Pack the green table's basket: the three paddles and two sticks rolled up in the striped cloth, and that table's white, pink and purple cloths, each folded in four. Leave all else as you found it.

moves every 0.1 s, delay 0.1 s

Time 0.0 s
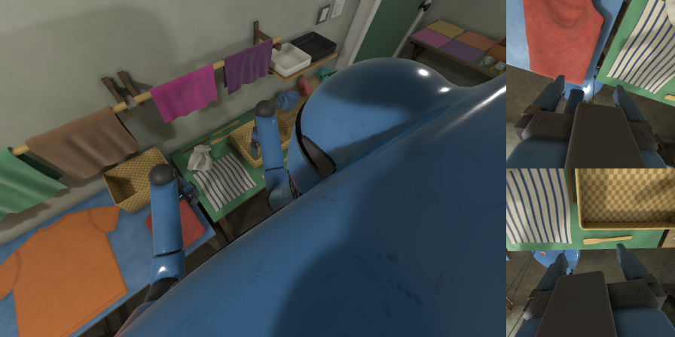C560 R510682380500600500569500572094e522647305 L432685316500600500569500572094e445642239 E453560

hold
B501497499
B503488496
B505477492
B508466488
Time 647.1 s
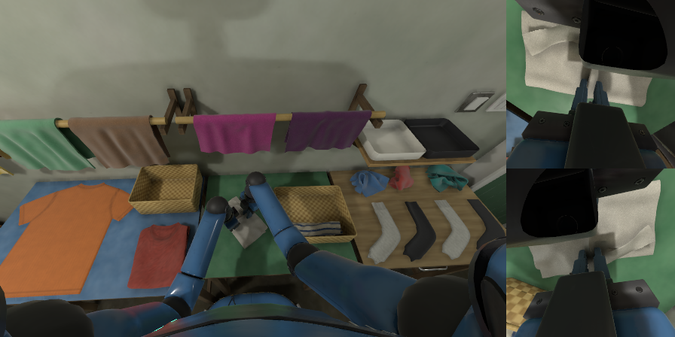C552 R492709345484598487438500578016e534644280 L478709334516598513562500421016e446653250 E497552

hold
hold
hold
R501504499499500500495 L500504500500500500494
hold
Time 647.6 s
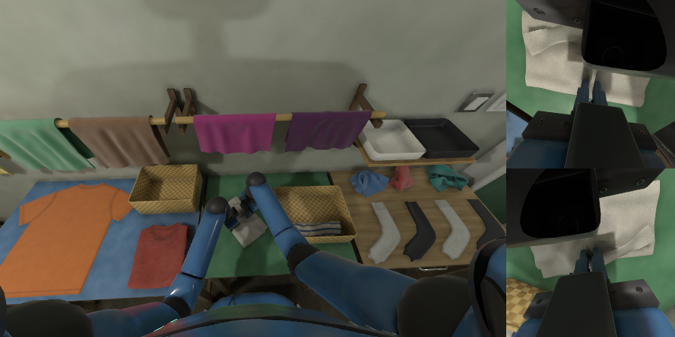C552 R493709345484598488438499578011e535644280 L478709334516598513562500421011e446653250 E497552

L500504499
R501503499
R501503499500500499496
hold
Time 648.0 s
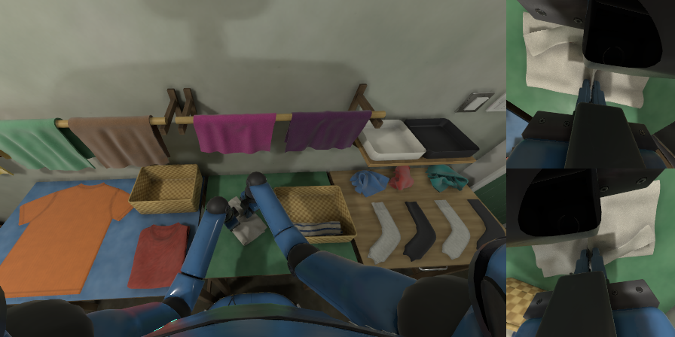C552 R493709345484598488438500578009e535644280 L478708334516598513562500421007e446653250 E497552

hold
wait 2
R500503499499500500500
hold
hold
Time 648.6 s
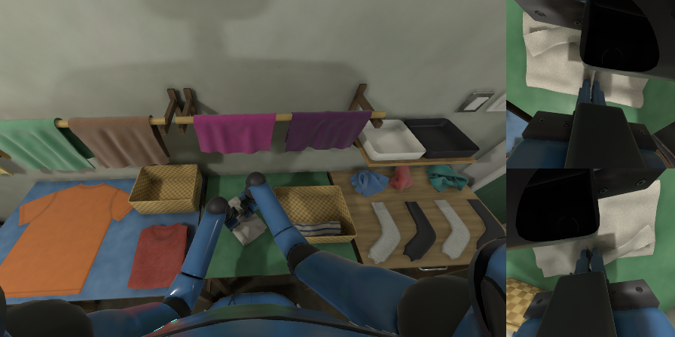C552 R493709345484598488438500578009e534644280 L478708334516598513562500421007e446653250 E497552

R501498499500500500500 L499499499
R501492499501500501500 L499493498501500501500
R501487500502500502500 L500488499502500502500
R500483500503500502500 L500484499503500502500
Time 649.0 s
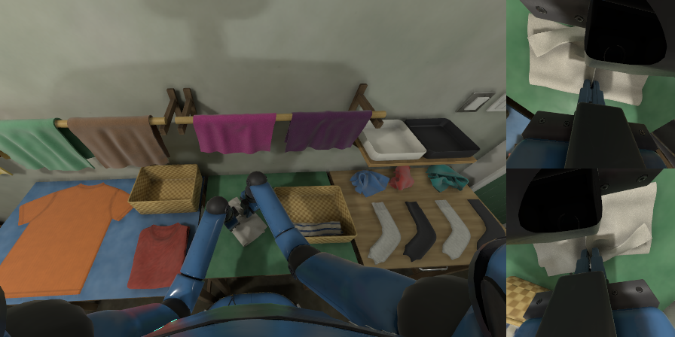C552 R493706344483598489438498578008e535645278 L478706333515598514562502421004e446653248 E497552

R500481500503500502500 L500481499503500502500
R500480500503500503500 L499480499503500502500
R501480500502500503500 L499480500503500502500
R500481501502500502500 L500481500502500503500
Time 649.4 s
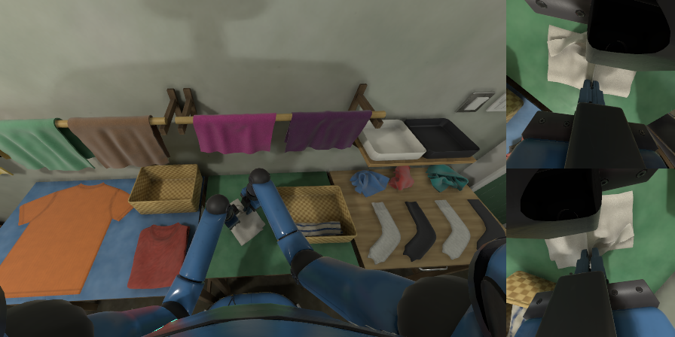C552 R493698345479598493438492578008e537646276 L478698333512597519562507422004e446653247 E497552

R500482501502500502500 L500482500502499503500
R501484500502500502500 L500484500502499502500
R501487500502500501500 L499487499502500501500
R500490500502500501500 L500490499502500501500
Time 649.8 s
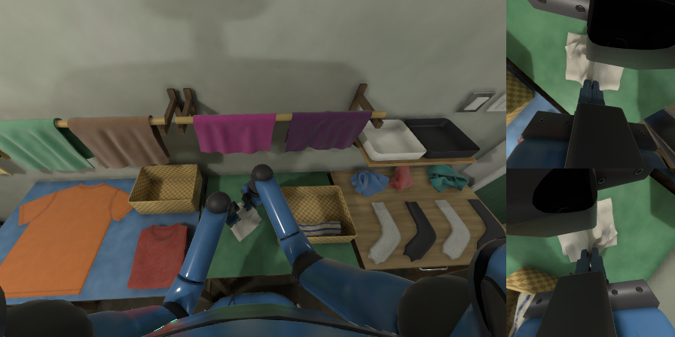C552 R493690345476597496439488578008e537647274 L478690333509597522562512422004e446653247 E497552

L500495499
hold
R500500500
hold
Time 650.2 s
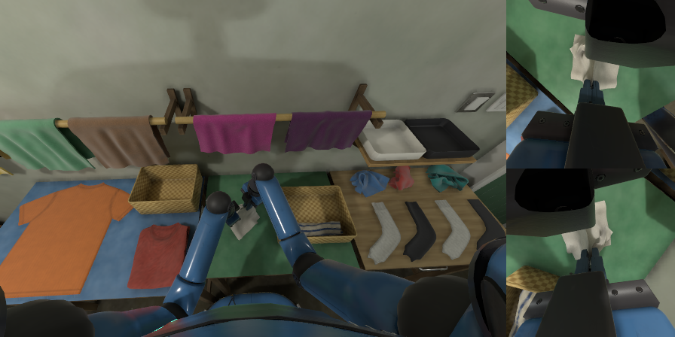C552 R493688345475597498439486578008e538647274 L478688333508597524562514423004e446653247 E497552

hold
hold
R501494500502500502500 L499494501502501502500
R501488500504501503500 L499488502504502503500
R500485500505502504500 L500485501505503504500
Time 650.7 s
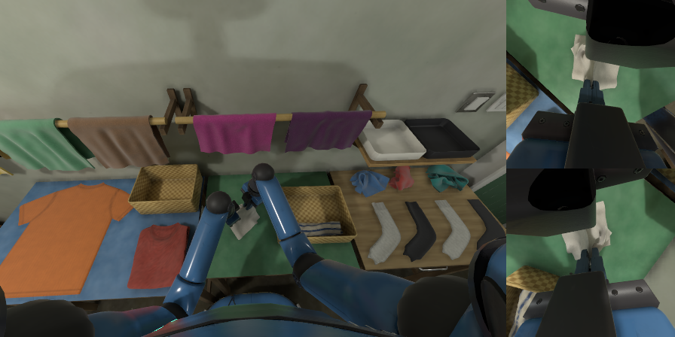C552 R493687345474597499439485578008e538647273 L477687333507597525561515422004e446653247 E497552

R500483501505502505500 L500484501505503505500
R501485501506503505500 L500484502506503505500
R500487501506503504500 L499486503506503504500
R500490502506504502500 L499490505506504503500
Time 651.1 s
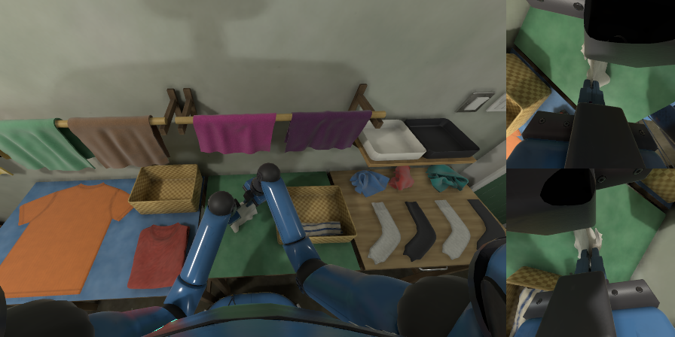C552 R493680345468594508443474578005e540649270 L477680334502595532556526421004e446653246 E497552

R501493503506505501500 L500493507506506503500
R501494505506506502500 L500495509506507503500
R502495506506507503508 L500495510506507502500
R503495507506508503500 L500495512506508503500
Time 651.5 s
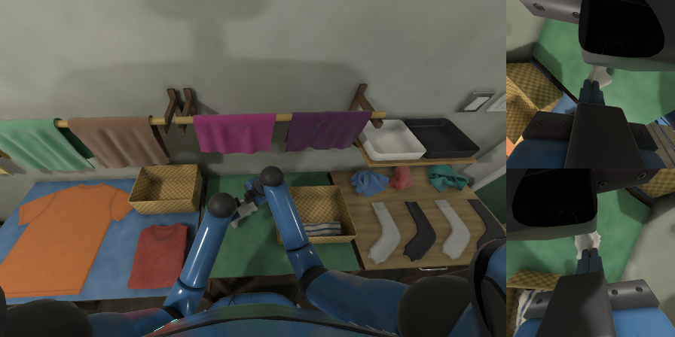C552 R494677347466592519450465579005e542650266 L477677337501591541548535420004e446653245 E497552

R503496508506508503500 L501496513506508503500
R503497509506508503500 L501496514506508503500
R503496509506509503500 L500496514506508503500
R503496508505508503500 L500497512505507503500
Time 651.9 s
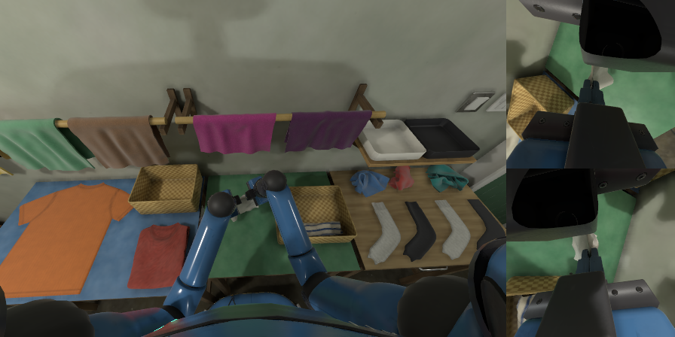C552 R495675350465588532462456581005e543651262 L477675343503587549536545418004e446653246 E497552

R502497506505506504500 L500497511504506503500
R502498505504505503500 L500497509504505502500
R502499504503504502500 L500498506503504502500
R501499502 L500499503
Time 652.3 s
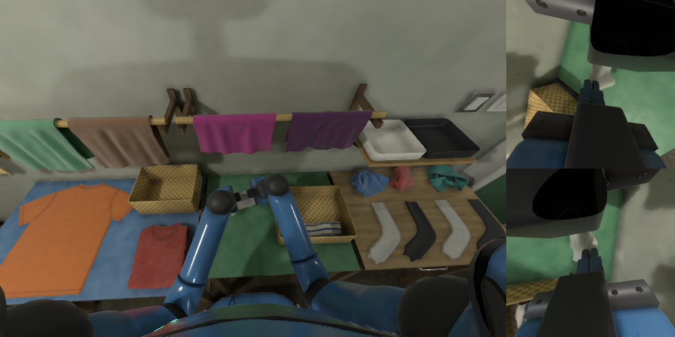C552 R496674353465584541472449581005e544652259 L478674347504584554527551418004e447653247 E497552

L500500501501501500500
L500500500
hold
hold
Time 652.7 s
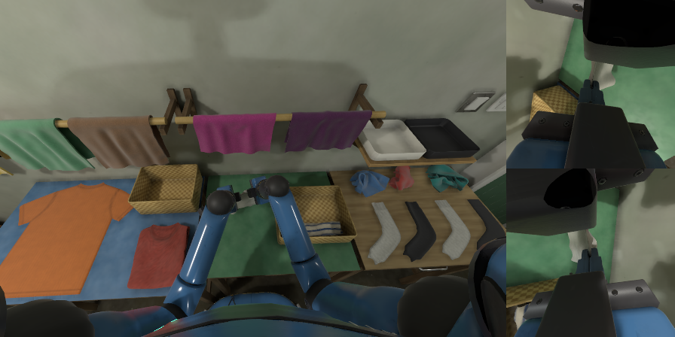C552 R496673354465583543475447581005e545652259 L478674348505583556524553419004e446653247 E497552

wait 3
R500500501500501500500 L501500501
R503500506502503500500 L503500507502502500500
R506500513504504501500 L505499515504504501500
R507500518505505501500 L506499521505505501500
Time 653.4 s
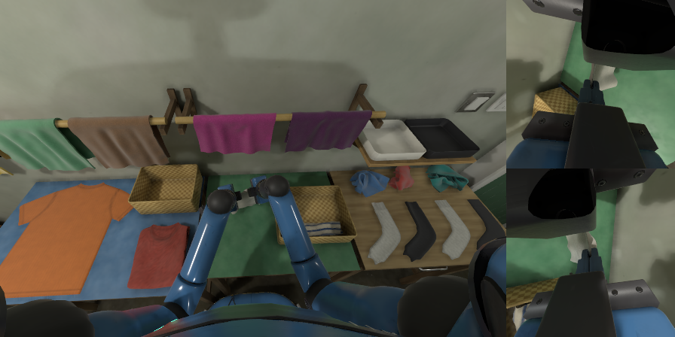C552 R497673356466582546477445581005e545652259 L479674351506582557523555419004e447653247 E497552

R509500521507507501500 L508500525507506501500
R510500522508508501500 L509500527508507501500
R510500522508508502500 L510499527508508501500
R511499523508507502500 L511498527508507502500
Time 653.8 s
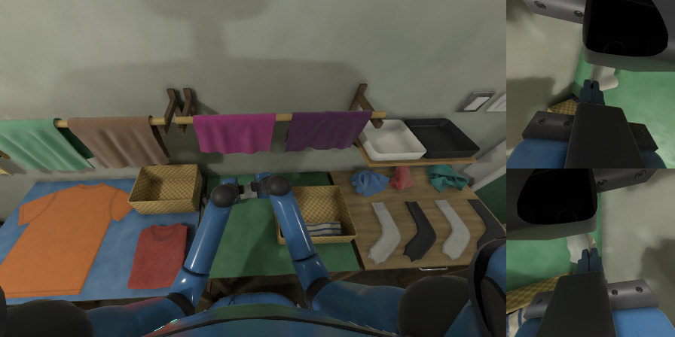C552 R501674365470576557486437576005e545652259 L482674362511576565514563424004e448653252 E497552

R512499522507506502500 L511499526507506502500
R514500520506506502500 L513499523506505501500
R514500517505504501500 L513499519505504501500
R515499514504503500500 L515500515504503501500
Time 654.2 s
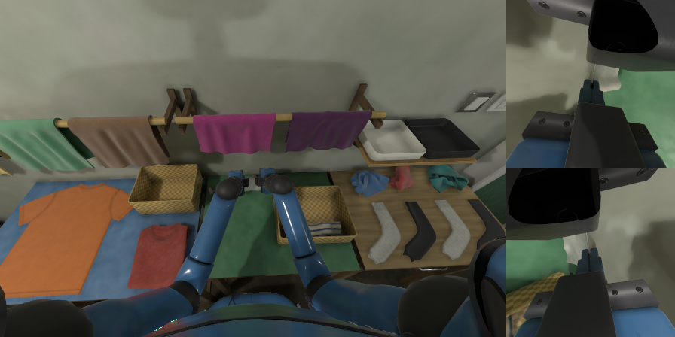C552 R507674375473569567495429571005e545652261 L488673373515569570506570429004e451651258 E497552

R517499511504502500500 L517499513504502500500
R519499511503501500500 L518499512503502500500
R521500511503501500500 L520499511503501500500
R522500510502502500500 L522500510502501500500
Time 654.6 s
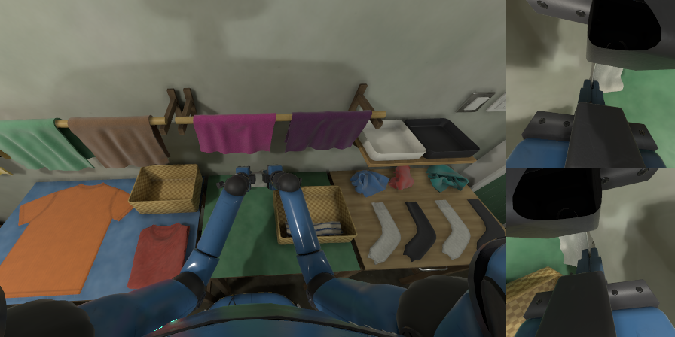C552 R515673380475566571496426567005e546652262 L496673379517566573503574433004e454650264 E497552

R523500509502502500500 L524500510502501500500
R524499508502501500500 L524499509502501500500
R524499507 L524499507
R524499505501500500500 L524499505501500500500
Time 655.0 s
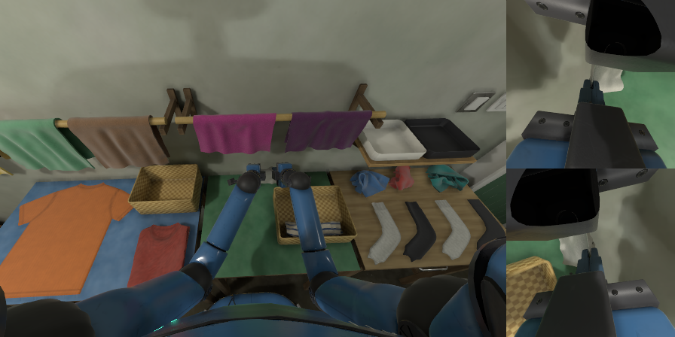C552 R526674384476564573498424565005e548651263 L506673383518564575503576435004e458647268 E497552

R524500503 L524500503
R525501502 L525500502
R526500501500501500500 L526500500
R528500499 L528500499
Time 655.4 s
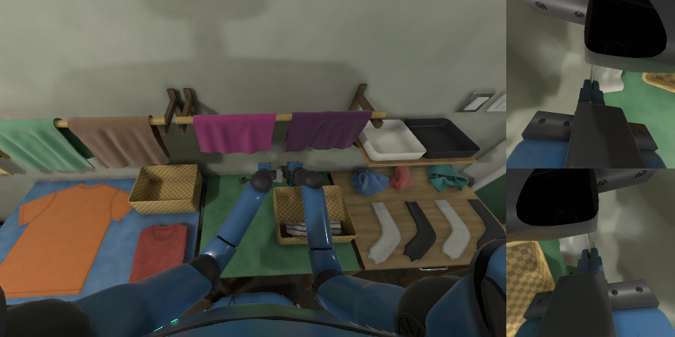C552 R537674385476563574498424564005e551651263 L517673385517563576503576436004e464645272 E497552

R529501498499500500500 L529500499499501500500
R528501498 L528501497
R525501497498500500500 L525501497499500500500
R518502496 L518501496498500499500
